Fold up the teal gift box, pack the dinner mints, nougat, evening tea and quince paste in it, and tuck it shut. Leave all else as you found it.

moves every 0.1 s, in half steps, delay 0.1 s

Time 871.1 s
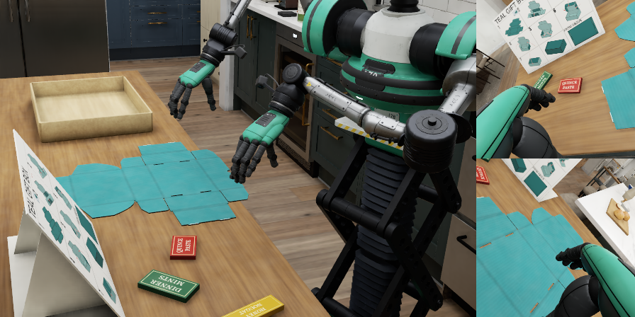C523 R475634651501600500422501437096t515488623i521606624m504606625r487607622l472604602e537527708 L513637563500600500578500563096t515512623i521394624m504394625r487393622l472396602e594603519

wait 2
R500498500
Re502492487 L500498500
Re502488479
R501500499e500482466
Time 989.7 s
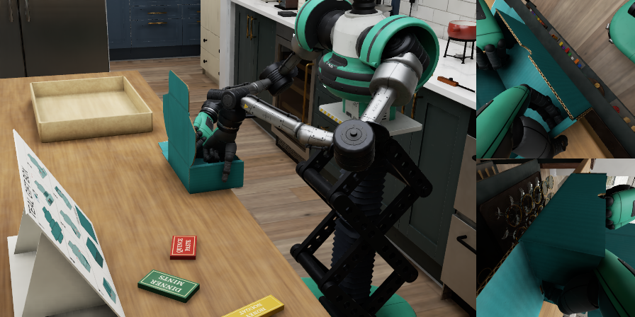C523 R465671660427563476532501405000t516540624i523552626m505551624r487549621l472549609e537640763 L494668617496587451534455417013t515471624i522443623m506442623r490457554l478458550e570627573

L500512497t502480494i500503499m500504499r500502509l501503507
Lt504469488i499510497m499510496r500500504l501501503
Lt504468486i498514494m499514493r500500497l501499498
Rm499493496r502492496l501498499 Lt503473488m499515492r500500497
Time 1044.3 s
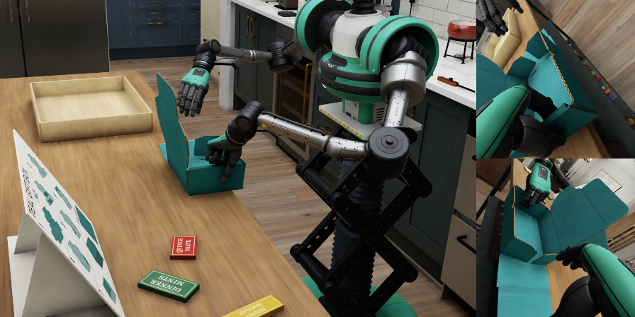C523 R471648693482596477487474404096t515488623i521605624m504606625r487606621l472604602e541625782 L494666613481598489538497408006t515464625i523444625m506443625r490458559l479460555e587628565

L501522499r500499498l500499498
L503526497i500503499l500499498
L503530497r500500499l500499498
L504532499
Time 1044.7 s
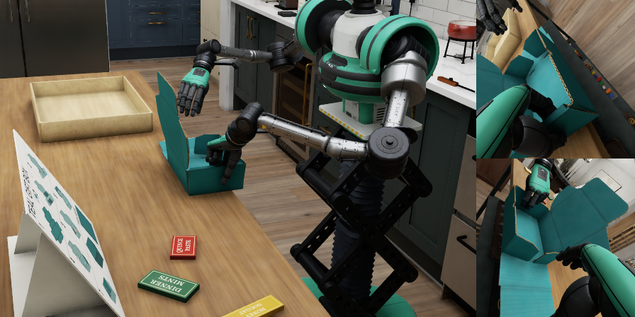C523 R471648693482596477487474404096t515488623i521605624m504606625r487606621l472604602e541625782 L494667613480597489538497408005t515465624i523445625m506445624r490456555l478458552e587628565

hold
hold
hold
hold
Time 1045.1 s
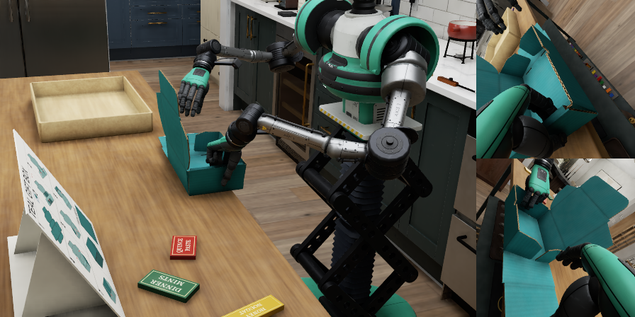C523 R471648693482596477487474404096t515488623i521605624m504606625r487606621l472604602e541625782 L494668613480597488538497408006t515466625i523446624m506445624r490457554l478458551e587628565

hold
hold
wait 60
L503528500499500496500
L501530501494500494500
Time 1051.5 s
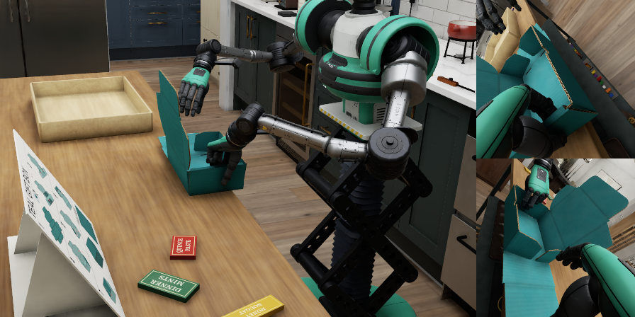C523 R471648693482596477487474404096t515488623i521605624m504606625r487606621l472604602e541625782 L494668613480597488538497408005t515466625i523446624m506445624r490457554l478458551e587628565

L503534503493500493500
L504540501
L503542500
L503538500t502487497i500500499
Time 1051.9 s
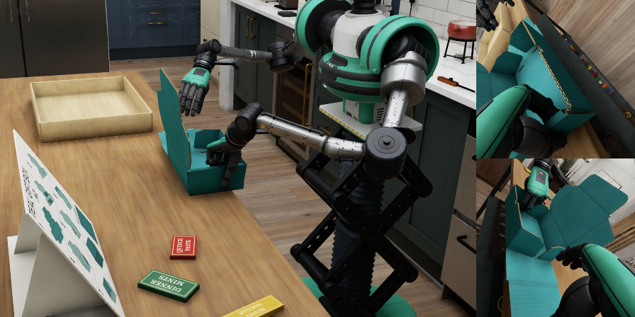C523 R471648693482596477487474404096t515488623i521605624m504606625r487606621l472604602e541625782 L494670614482597484538492408006t514467625i523446624m506446623r490457554l478458551e586629566

L501528499m500500501
hold
Li500501500
hold
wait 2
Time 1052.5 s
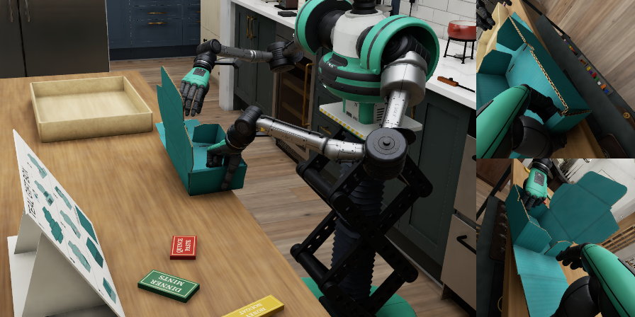C523 R472648693482596477487474404096t515488623i521605624m504606625r487606621l472604602e541625782 L494671614481597484537492408007t514467625i523445624m506445624r490456555l478458551e586629566

hold
hold
hold
hold
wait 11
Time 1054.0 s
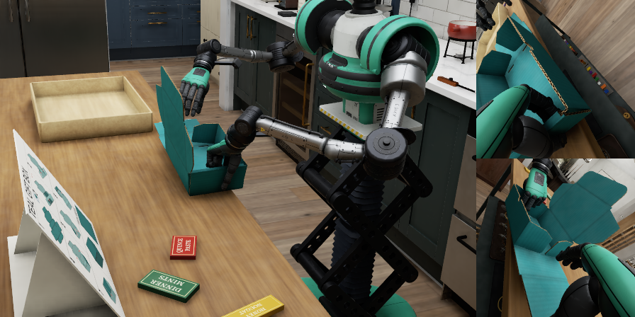C523 R471648693482596477487474404096t515488623i521605624m504606625r487606621l472604602e541625782 L494671614481597484537492408007t514467625i523445624m506445624r490456555l478458551e586629566

hold
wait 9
L501518499503498497500
L501512499t502490498i500500501m501500500r500501502
L500506497504498499500t502492498m501499500r500501503l501501501
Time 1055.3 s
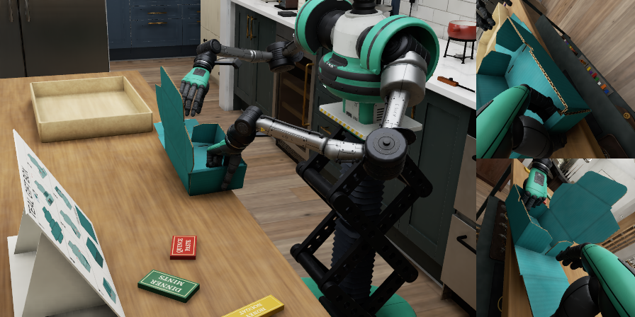C523 R471648693482596477487474404096t515488623i521605624m504606625r487606621l472604602e541625782 L494671614482597485538493408007t514467625i523445624m506445624r490456555l478458551e586629566

L500498497507498499500r500502503l501501502
L500492497508498500500t501493499r500502504l501501503
L500486497t501494499i500500499
L500482497503500500500t500495499r500502503l501501502
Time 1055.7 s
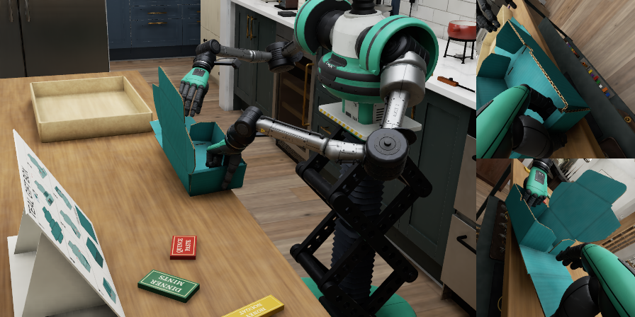C523 R471648693482596477487474404096t515488623i521605624m504606625r487606621l472604602e541625782 L494670613482598488538496408008t515466625i524443626m507444625r490457559l478459554e587629565

L499480499m500499500
L500482500501500499500r500501502l500500501
L500484500503500497500l500500501
Lr500500501
